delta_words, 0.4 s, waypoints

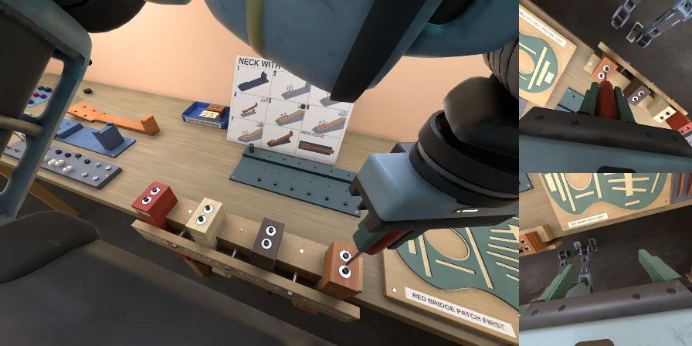R 404 145 -38, 0 100 0, 94 0 -34, 110. L 142 222 93, -1 100 0, -100 -1 -6, 26. Base. Head 20 48. Camera 447, 0 74 67, 100 0 0

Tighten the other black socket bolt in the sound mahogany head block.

R right 0 L left 2 up 1 near 3 ccw 30 close 26 B500500500 E500500
